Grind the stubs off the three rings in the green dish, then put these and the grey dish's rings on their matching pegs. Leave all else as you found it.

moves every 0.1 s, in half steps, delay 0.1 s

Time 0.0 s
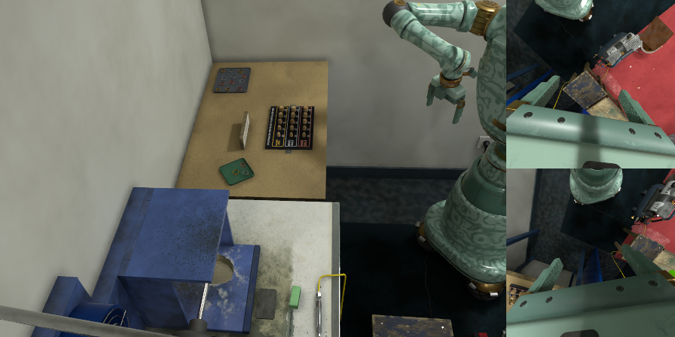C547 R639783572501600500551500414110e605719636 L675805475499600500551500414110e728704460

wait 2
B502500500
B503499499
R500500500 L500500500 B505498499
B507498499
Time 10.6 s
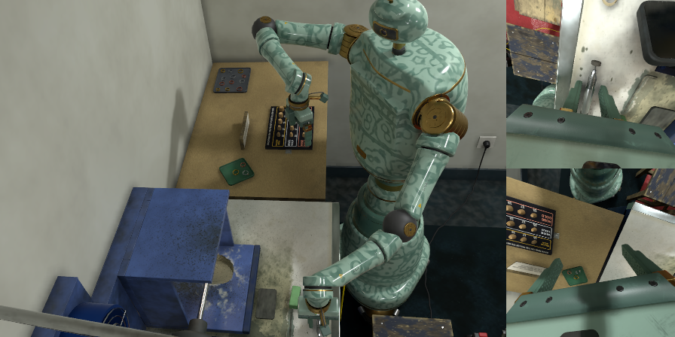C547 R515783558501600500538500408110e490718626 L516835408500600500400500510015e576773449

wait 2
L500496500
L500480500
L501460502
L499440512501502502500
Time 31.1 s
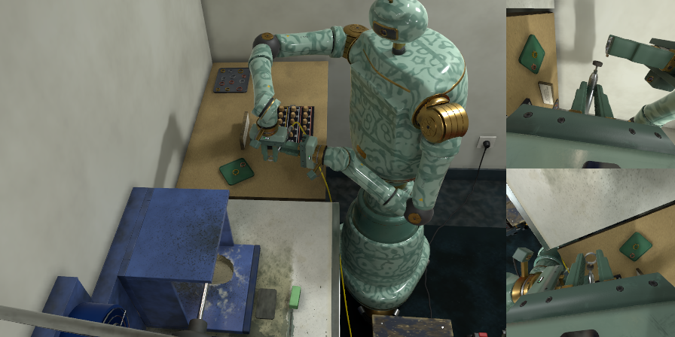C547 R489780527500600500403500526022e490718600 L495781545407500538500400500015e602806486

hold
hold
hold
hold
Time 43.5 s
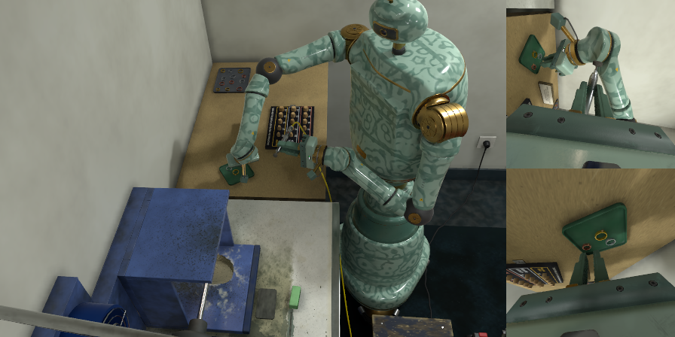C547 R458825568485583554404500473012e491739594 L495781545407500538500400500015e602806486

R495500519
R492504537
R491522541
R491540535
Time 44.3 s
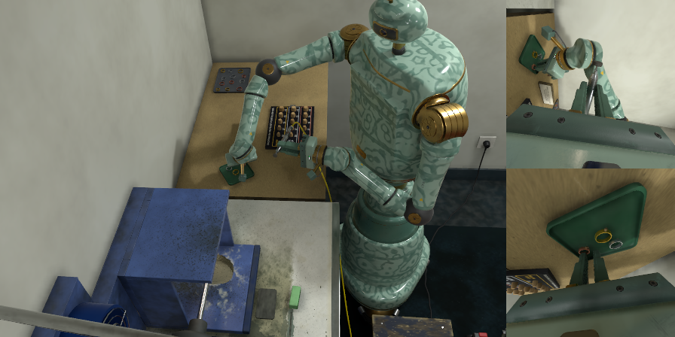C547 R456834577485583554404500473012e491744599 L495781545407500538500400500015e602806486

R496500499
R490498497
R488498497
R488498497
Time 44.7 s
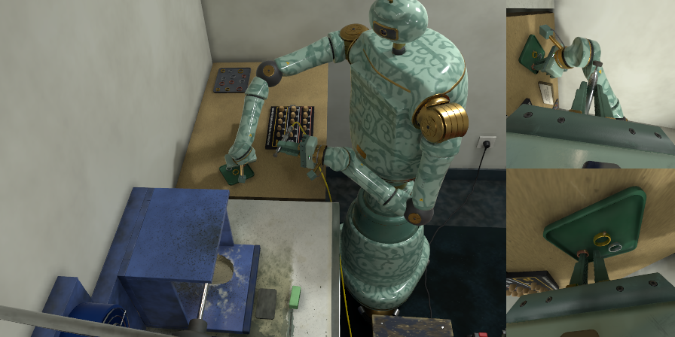C547 R454834577485583554404500473012e491745598 L495781545407500538500400500015e602806486

hold
hold
hold
R500500500
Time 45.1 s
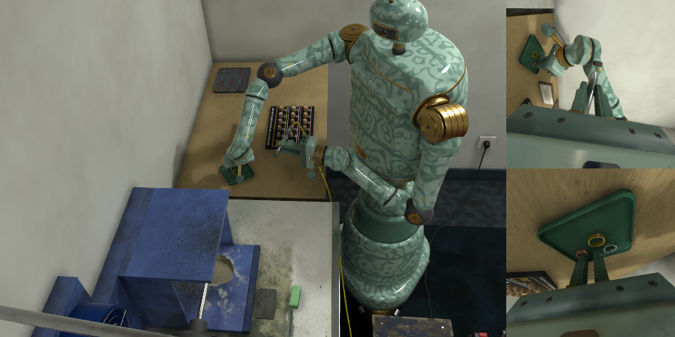C547 R453834576485583554404500473012e491745597 L495781545407500538500400500015e602806486

R500492500
R504474499e495486513
R504464499493510502505
R504472499478528507500
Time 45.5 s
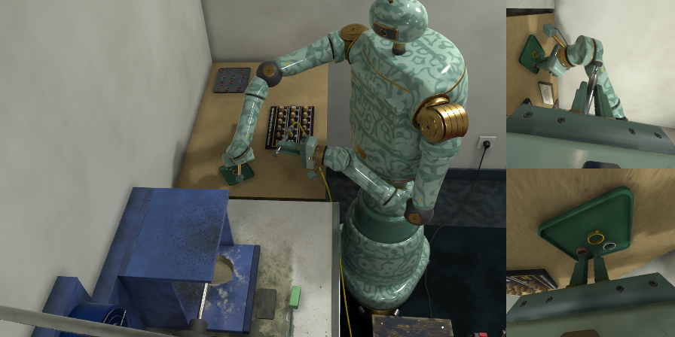C547 R453830576485583554403500474012e490742600 L495781545407500538500400500015e602806486

R505480497466542510508
R507484496460548510500
R507486496460550510506
R505488495461550508500
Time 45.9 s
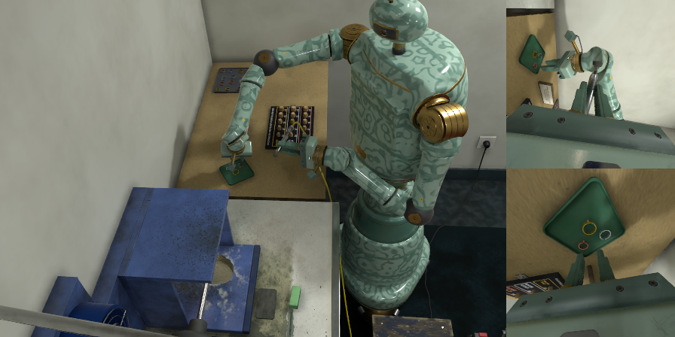C547 R454826575493592537400491502023e489740611 L495781545407500538500400500015e602806486

R507492496462550505500
R508496500464548503500
R508498502471540501500
R506498502478530498500
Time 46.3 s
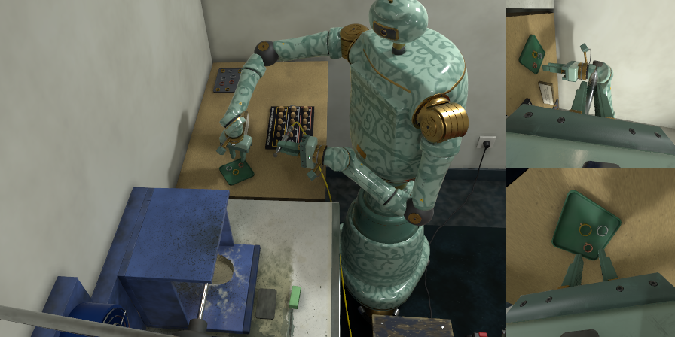C547 R456824575498600509411495545029e490743630 L495781545407500538500400500015e602806486

R506500502486518498500
R504500499494508498500
hold
hold
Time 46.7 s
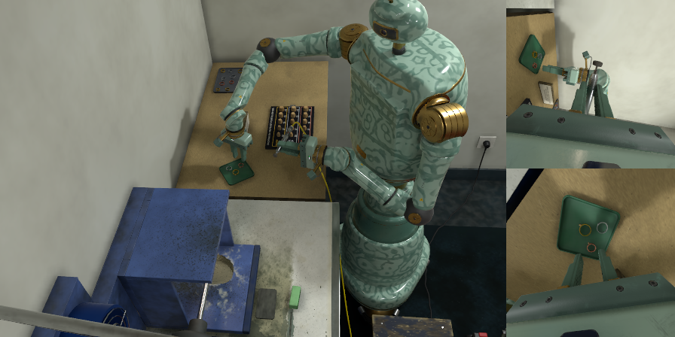C547 R457824575500600500417500556029e491744634 L495781545407500538500400500015e602806486

hold
hold
hold
hold
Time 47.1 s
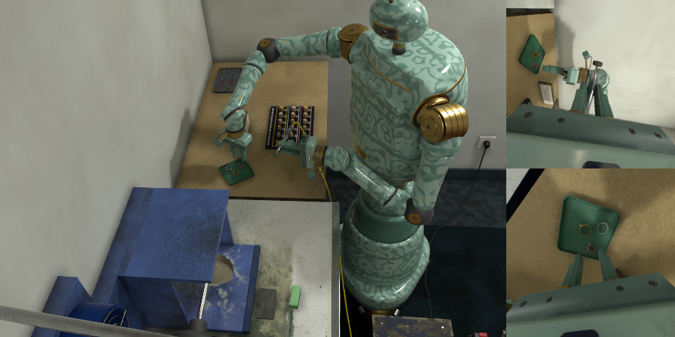C547 R457824575500600500417500556029e491744634 L495781545407500538500400500015e602806486

hold
R500514500500504500500 L509498513500512500500
R499530502500508500500 L519498530500526500500
R498536501500508500500 L530500545500542500500
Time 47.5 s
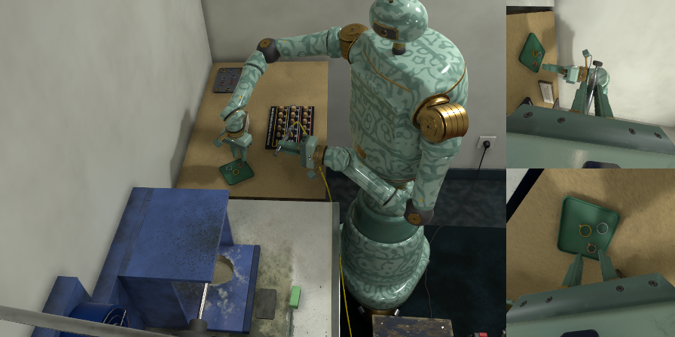C547 R457827575501600500418500558029e492746633 L496781547410500543500400500015e599804480

R499536502499506502500 L541500558502554501500
R500532500 L546502562500558500500
R502526501500500500500 L545500557500556500500
R502514501 L535500540501544498500
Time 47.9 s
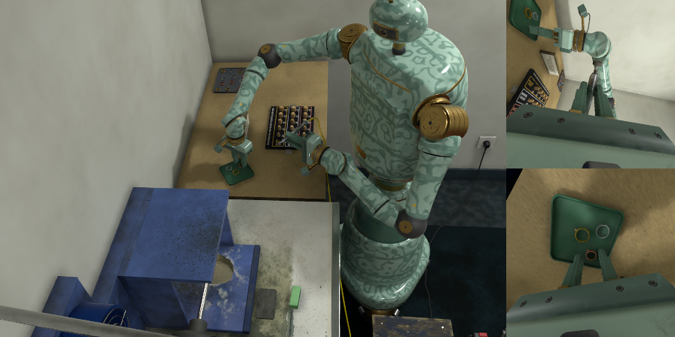C547 R456834575500600500420500560029e492750631 L504781560433499574501400500015e584790461

R500504500500500500470 L525502525499530498500
L515500514498516499500
L505498505500506500500
hold
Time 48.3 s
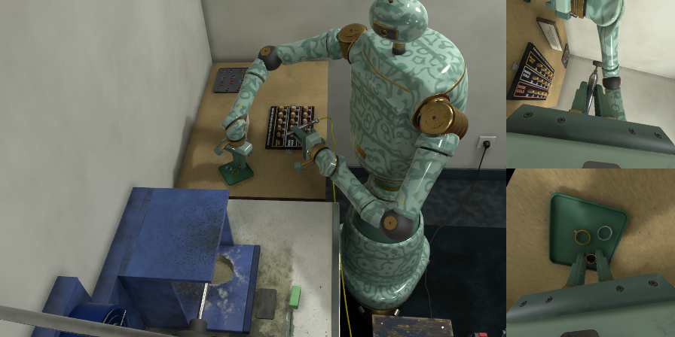C547 R456836575500600500420500560020e492750631 L509781565448500586501400500015e576782457

R502496501
R502480501500498500500
R504462499500492500500
R512452493500470500500
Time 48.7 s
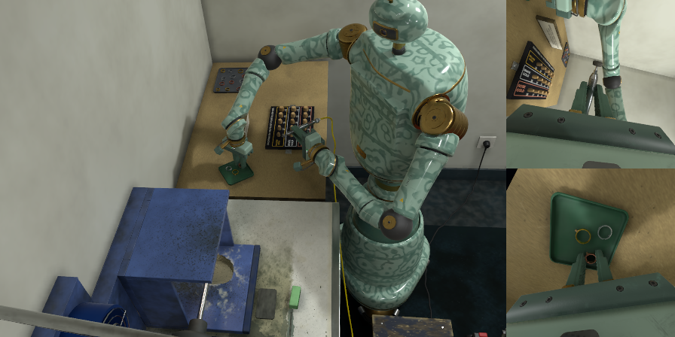C547 R456833575500600500419500559020e492748632 L509781565449500586500400500015e576782457

R518450488500450500500
R522450485501440498500
R525452482501434498500
R528454478500434500500
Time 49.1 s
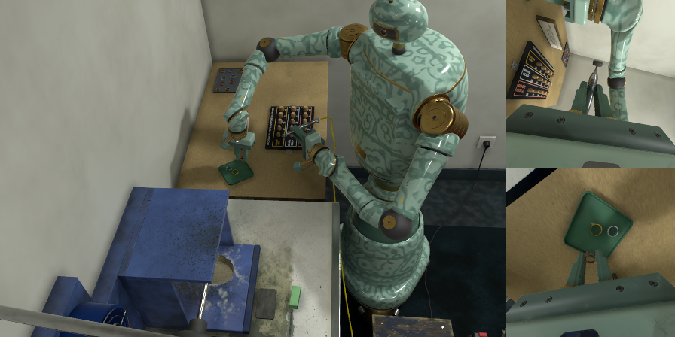C547 R461822572500600500403500524020e491740634 L509781565449500586500400500015e576782457

R533454477500434500500
R535454476502434499500
R535456476502434499500
R533458476501434498500
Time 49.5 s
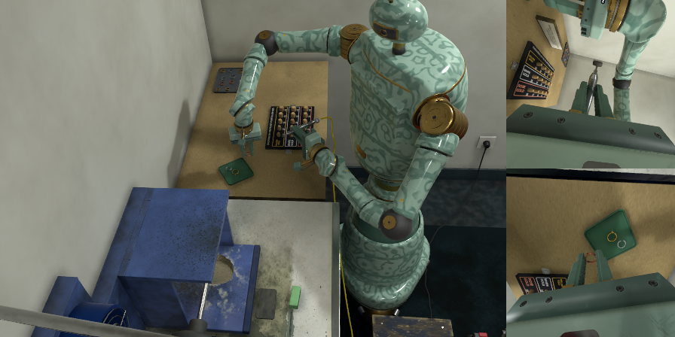C547 R468812567500600500404500473020e490733633 L509781565449500586500400500015e576782457

R533456477500434500500
R533456477500434500500
R533456476501434498500
R533456476501434498500
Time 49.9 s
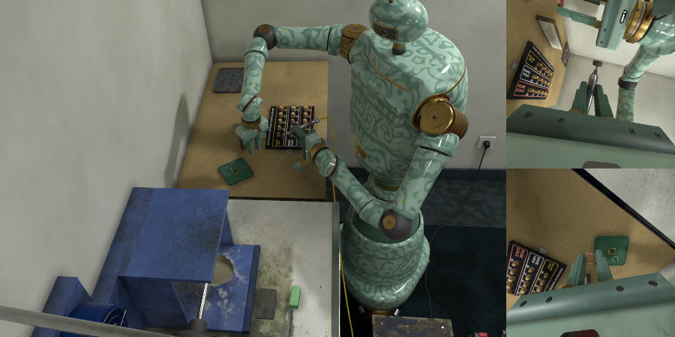C547 R475802562500600500430500429020e490726630 L509781565449500586500400500015e576782457

R535456476500434500500
R535456476500434500500
R533456476501432498500
R533456477501434498500
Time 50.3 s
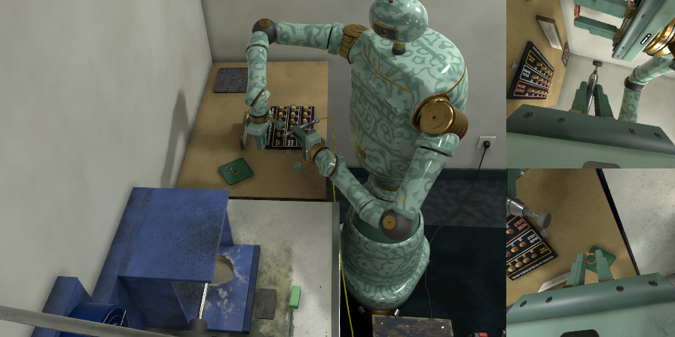C547 R482792557500600500474500403020e490719627 L509781565449500586500400500015e576782457

R535456478500434500500
R538460481500438500500
R542466488500448500500
R541478500500468500500
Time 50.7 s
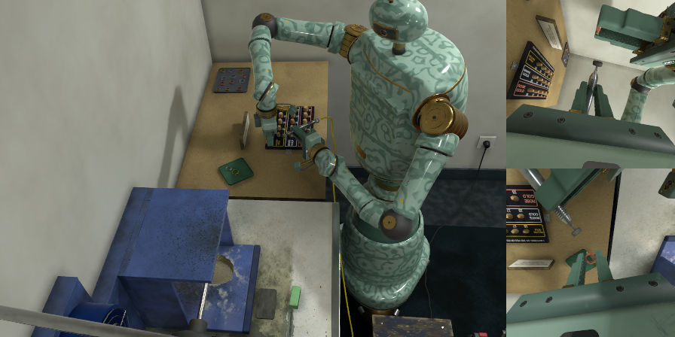C547 R490784553500600500522500402020e491712624 L509781565449500586500400500015e576782457

R535490509500488500500
R520496509
R507500504501500498500
hold
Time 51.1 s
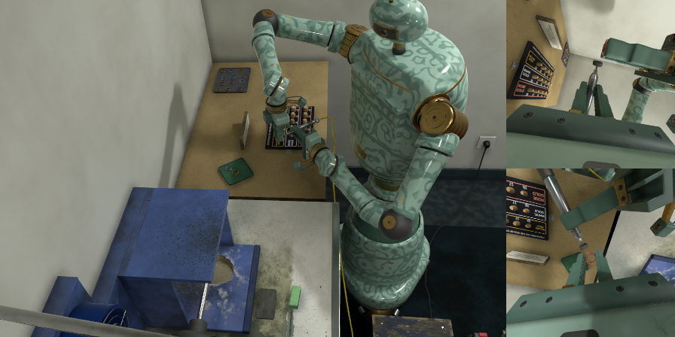C547 R496781554500600500532500405020e491711625 L509781565449500586500400500015e576782457

hold
hold
hold
hold
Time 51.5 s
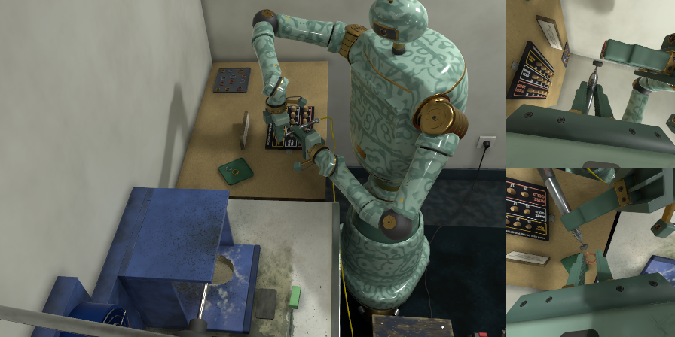C547 R496782554500600500532500405020e491711625 L509781565449500586500400500015e576782457

hold
hold
R502498507
R505500512
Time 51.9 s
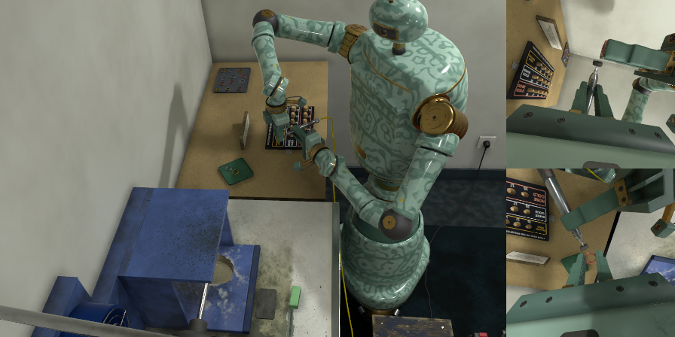C547 R496782554500600500532500405020e491711626 L509781565449500586500400500015e576782457

R508500510
hold
R504498501
hold
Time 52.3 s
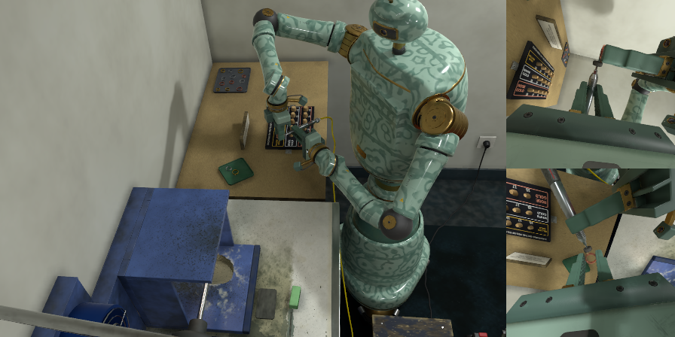C547 R497782556500600500532500405020e491711627 L509781565449500586500400500015e576782457

L500500500
hold
hold
hold
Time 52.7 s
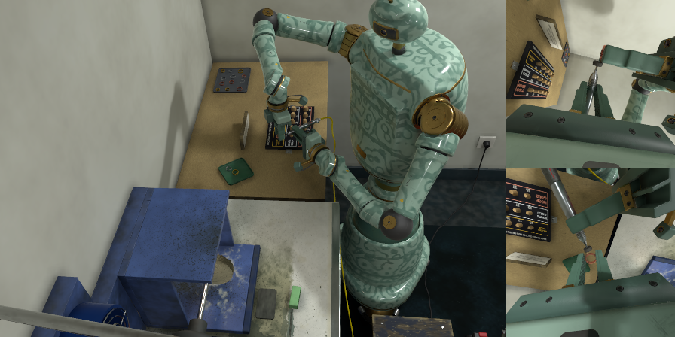C547 R497782556500600500532500405020e491711627 L509781565449500586501400500015e576782457

hold
hold
hold
hold
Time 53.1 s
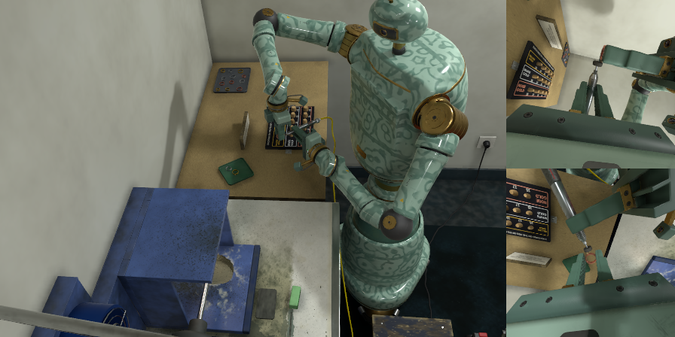C547 R497782556500600500532500405020e491711627 L509781565449500586501400500015e576782457

hold
hold
hold
hold
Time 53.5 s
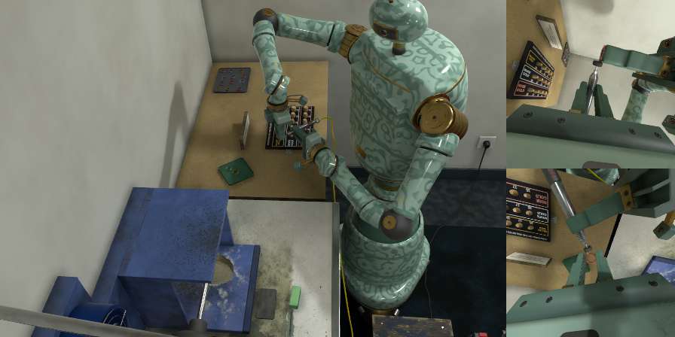C547 R497782556500600500532500405020e491711627 L509781565449500586501400500015e576782457

hold
hold
hold
hold
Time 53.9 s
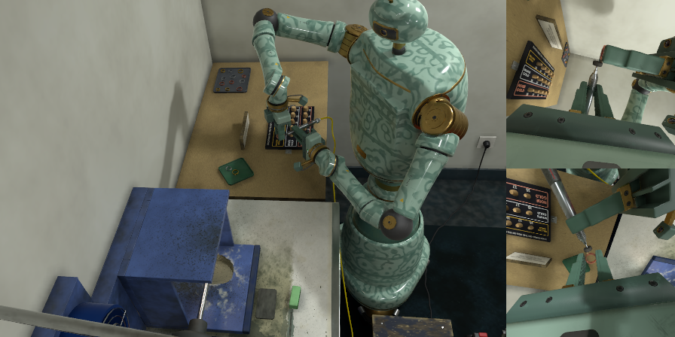C547 R497782556500600500532500405020e491711627 L509781565449500586501400500015e576782457

hold
hold
hold
hold
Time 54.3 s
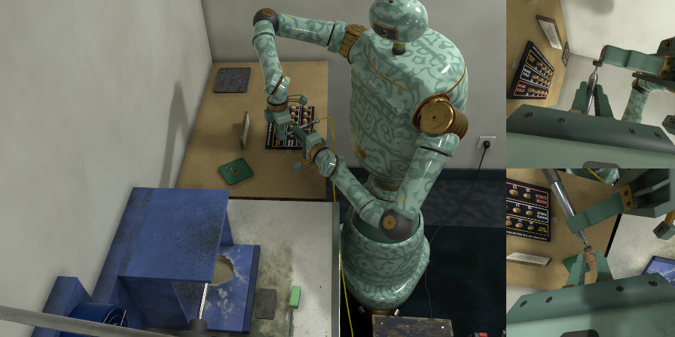C547 R497782556500600500532500405020e491711627 L509781565449500586501400500015e576782457

hold
hold
hold
hold
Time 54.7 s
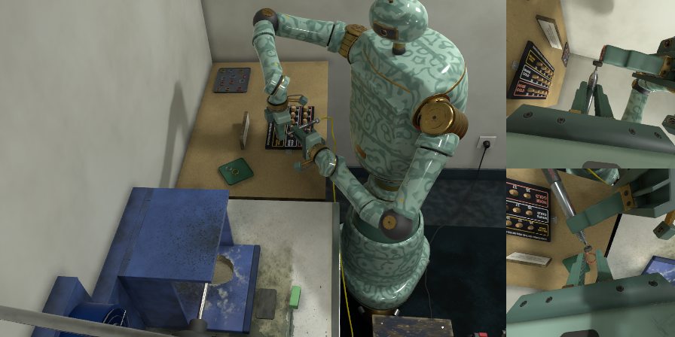C547 R497782556500600500532500405020e491711627 L509781565449500586501400500015e576782457

hold
hold
hold
hold
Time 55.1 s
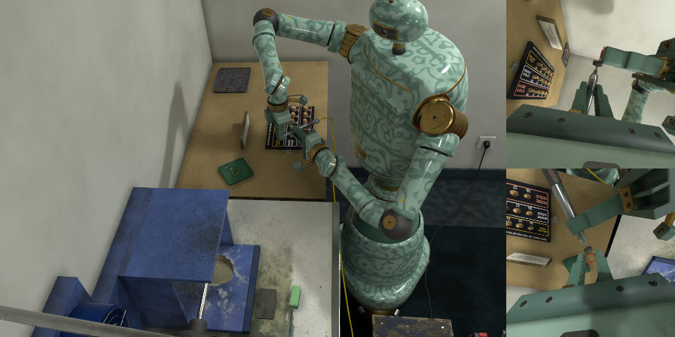C547 R497782556500600500532500405020e491711627 L509781565449500586500400500015e576782457

hold
hold
hold
hold
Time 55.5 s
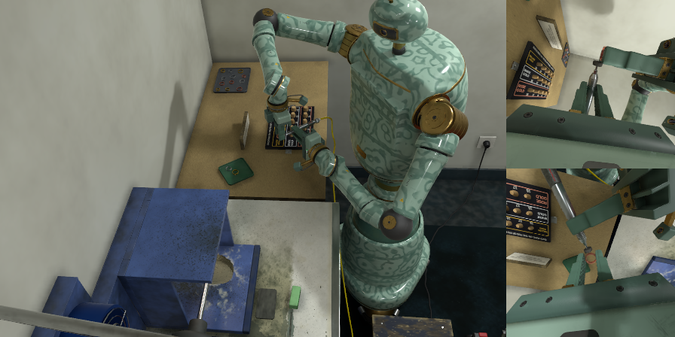C547 R497782556500600500532500405020e491711627 L509781565449500586500400500015e576782457

hold
hold
hold
hold
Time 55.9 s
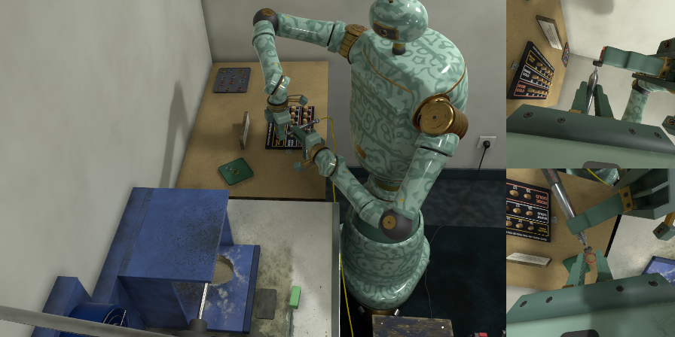C547 R497782556500600500532500405020e491711627 L509781565449500586500400500015e576782457

hold
hold
hold
R485500494
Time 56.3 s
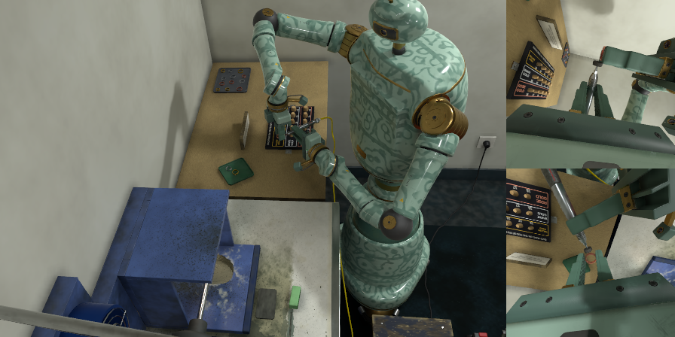C547 R497782556500600500532500405020e491711627 L509781565449500586500400500015e576782457

R468502488500506500500
R462512494500524500500
R462520505499544502500
R466524512499556502500
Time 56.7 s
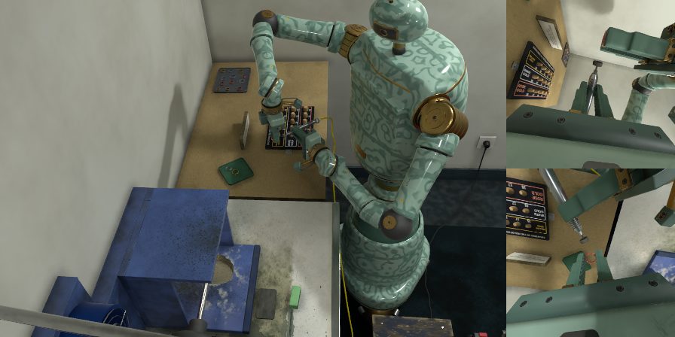C547 R491784554501600500519500402020e491713626 L509781565449500586500400500015e576782457

R471528517500562500500
R473530518500564500500
R473530518499564502500
R475528518499564502500
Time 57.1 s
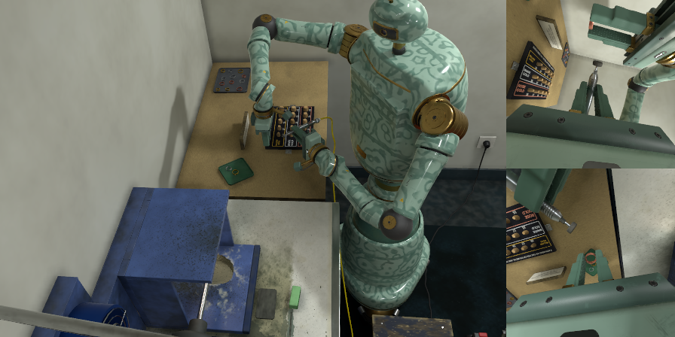C547 R485789557501600500478500402020e490717628 L509781565449500586500400500015e576782457

R475528518499562502500
R475530518500562500500
R473528518500564500500
R473528518499564502500
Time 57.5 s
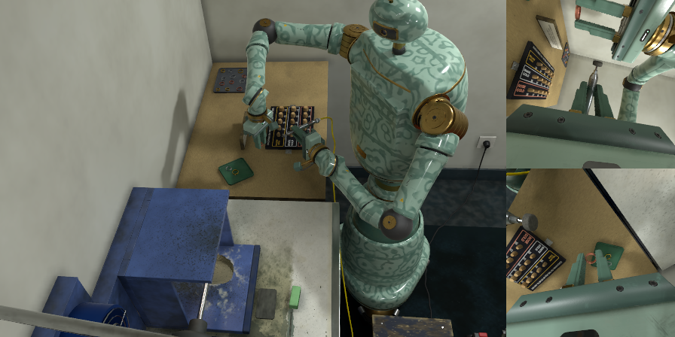C547 R479796561500600500435500424020e490723631 L509781565449500586500400500015e576782457

R475530518499564502500
R475530518500562500500
R472528520500562500500
R472528520499562502500
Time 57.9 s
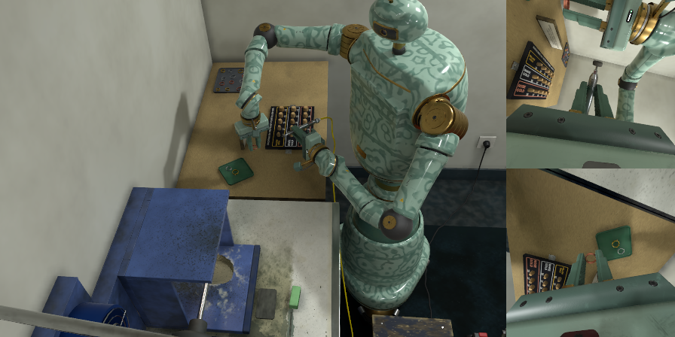C547 R472803565501600500407501464020e490729633 L509781565449500586500400500015e576782457

R475530518499564502500
R475530518499564502500
R475530518499564502500
R475530516500564500500
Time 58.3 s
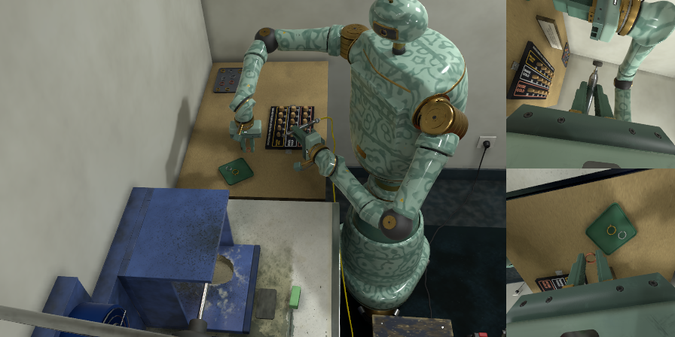C547 R465810569500600500402500518020e491736635 L509781565449500586500400500015e576782457

R477532517500562500500
R478532515499562502500
R479532515499562502500
R482532514499558502500
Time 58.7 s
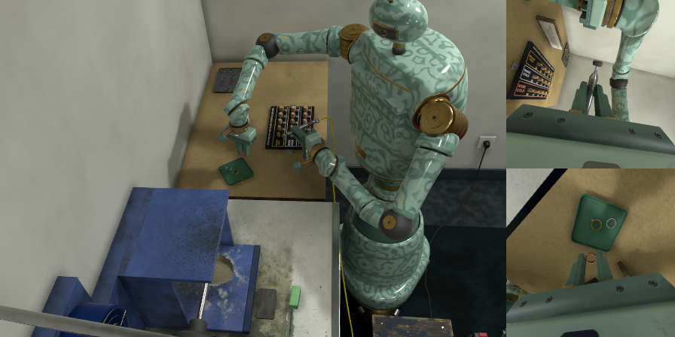C547 R460818573500600500422500562020e491741635 L509781565449500586500400500015e576782457

R484530512499552502500
R488522507500540500500
R493514504500528500500
R498506501
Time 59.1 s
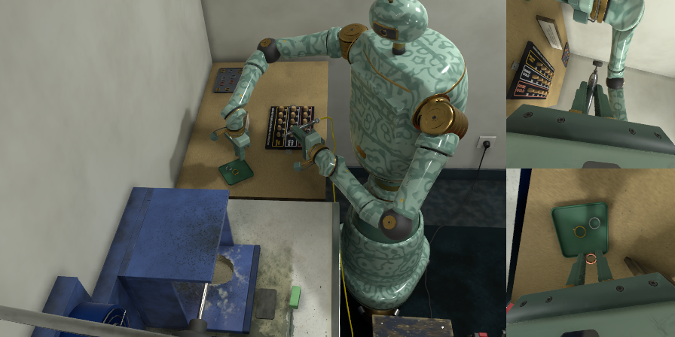C547 R457824575501600500449500586020e492746634 L509781565449500586500400500015e576782457

hold
R500498500500500500500
hold
hold
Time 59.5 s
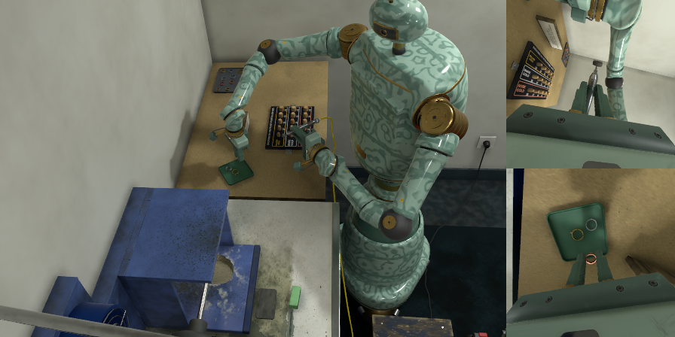C547 R456824575500600500452500588020e492746634 L509781565449500586500400500015e576782457

hold
hold
hold
hold
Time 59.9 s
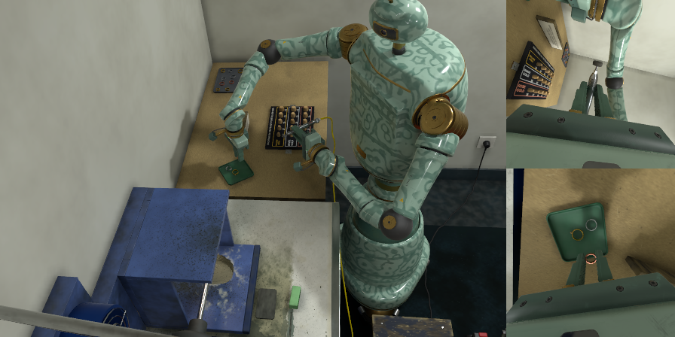C547 R456824575500600500452500588020e492746634 L509781565449500586500400500015e576782457

R499516502
R498530501
R498536501
R499536502
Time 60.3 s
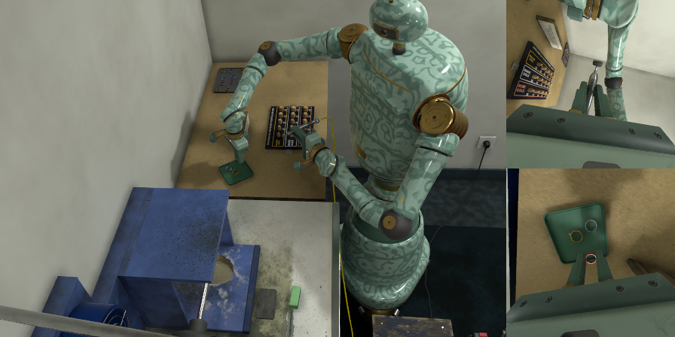C547 R456829575501600500452500587020e492749633 L509781565449500586500400500015e576782457

R500532500
R500524500
R500512500
R502504501500500500510
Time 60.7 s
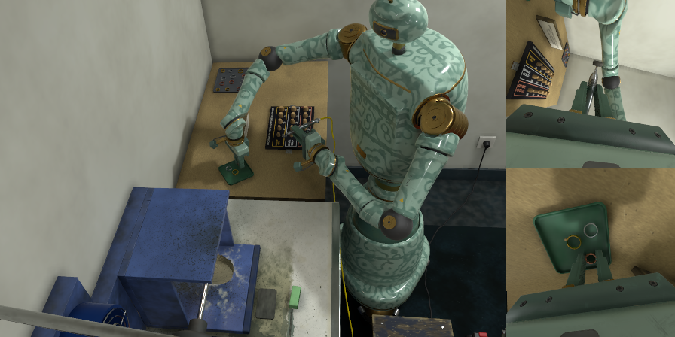C547 R456835575500600500452500587020e493752631 L509781565449500586500400500015e576782457

R502498501500500500507
R502496501
R500482500
R500468500500506500500
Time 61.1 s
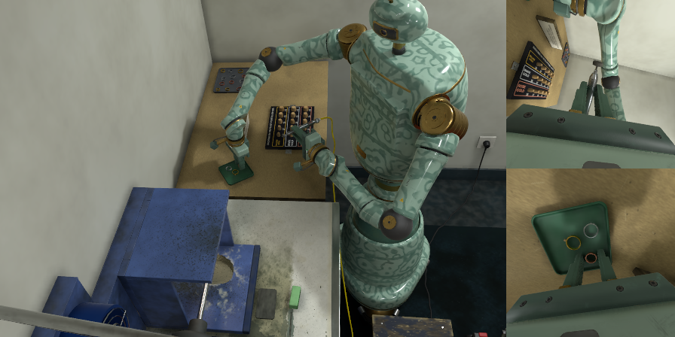C547 R456835575500600500452500587027e493751632 L509781565449500586500400500015e576782457

R501466498499524502500
R499474498500542500503
R497480495500554500500
R498484493500560500507
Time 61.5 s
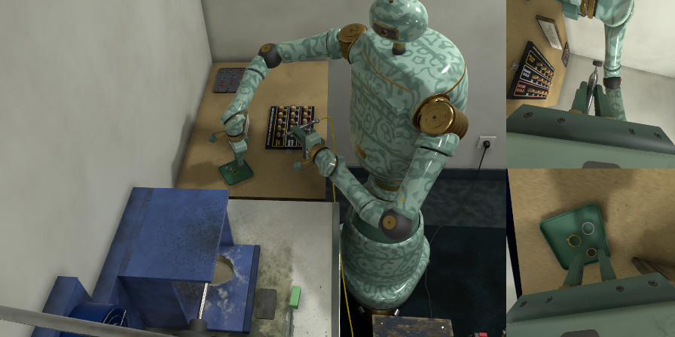C547 R455829575500600500472500596027e492749633 L509781565449500586500400500015e576782457

R498486493500562500500
R497486495500562500500
R498488493500562500500
R498490491499562502500
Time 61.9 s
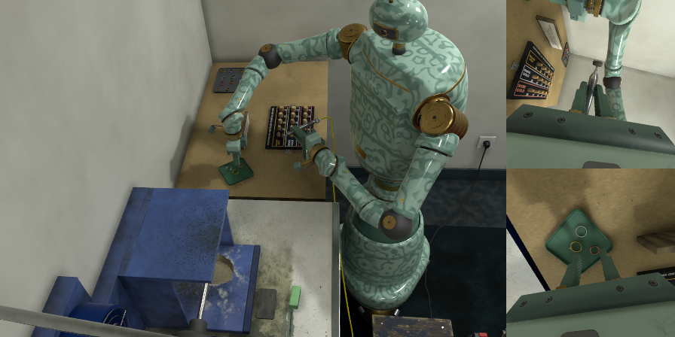C547 R455826573500600500520500598034e492750632 L509781565449500586500400500015e576782457

R496492491499562502500
R497494489500560500500
R495498488500560500500
R493498488500562500500
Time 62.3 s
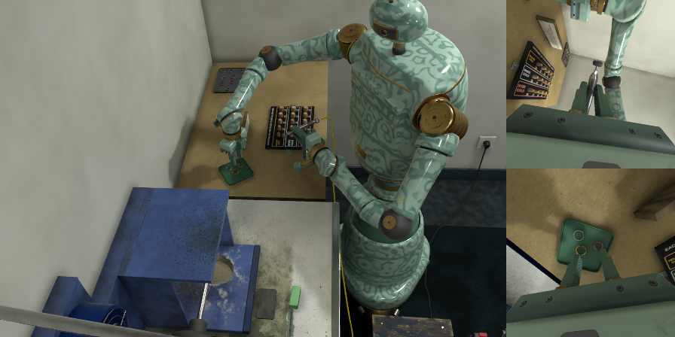C547 R454824571500600500562500578034e492751630 L509781565449500586500400500015e576782457

R493500486500562500500
R495500486499562502500
R495500488499556502500
R495498488500548500500
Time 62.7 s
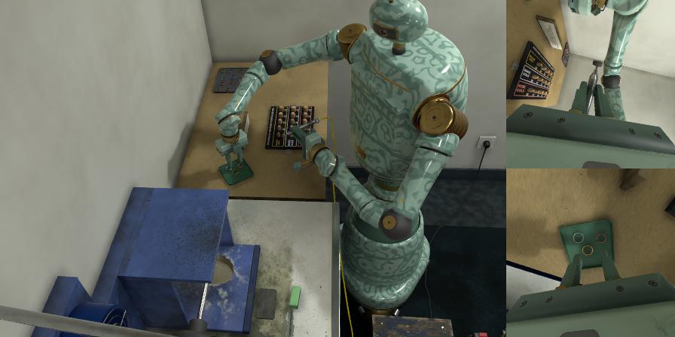C547 R452824568500600500591500541034e492754627 L509781565449500586500400500015e576782457

R498500493500538500500
R499500496499526502500
R501500498500512500500
R501498498
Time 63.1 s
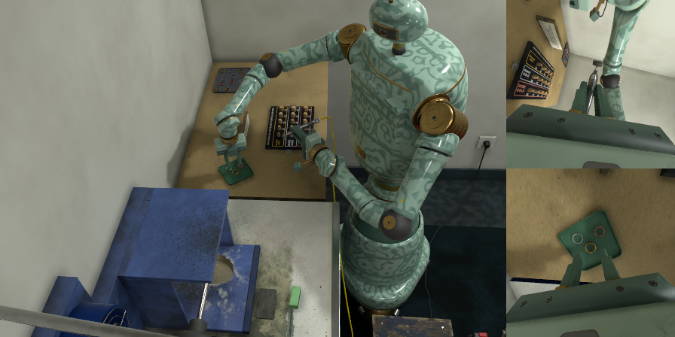C547 R452825567500600500599500516034e492755625 L509781565449500586500400500015e576782457

hold
hold
hold
hold
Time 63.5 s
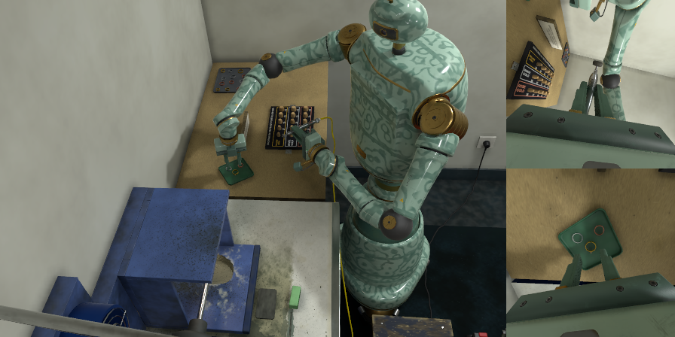C547 R451824566500600500599500517034e492754625 L509781565449500586500400500015e576782457

hold
hold
R501514502
R501530502
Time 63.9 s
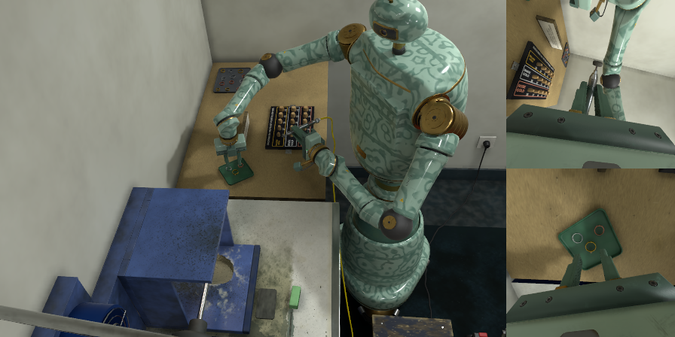C547 R451825566500600500599500517034e493755625 L509781565449500586500400500015e576782457

R499536502
R499536502
R502532501
R502526501
